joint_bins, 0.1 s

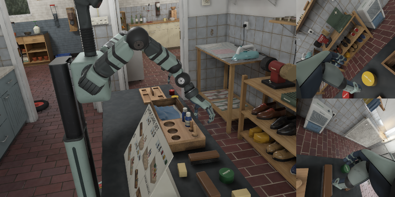R joints 136 19 18 102 44 2 19, 558 -307 200, -1 0 -100, 77 -64 -1, 54, tips 13 6 104, 18 73 106, 3 73 106, -11 73 102. L joints 126 56 34 101 36 11 -46, 554 353 159, 0 0 -100, -100 -8 0, 72, tips 12 3 104, 18 -82 106, 3 -82 106, -11 -82 103. Torso joints 769. Base. Camera 251 -1259 728, 6 92 -39, 99 -10 -8

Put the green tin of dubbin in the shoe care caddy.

128 128 128 128 128 128 128 172 128 128 128 128 128 128 128 128 128 128 128 128 128 132 124 119 126 124 122 228 128 128 128 128 128 128 128 128 128 128 128 128 128 128 128 128
